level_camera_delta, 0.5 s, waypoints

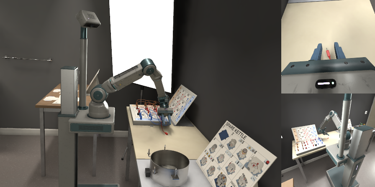R 237 594 1623, 13 66 -74, -98 -1 -18, 36. Base. Camera 683, 2 23 97, 100 -7 0

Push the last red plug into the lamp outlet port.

R497544506501471500500 B500500500
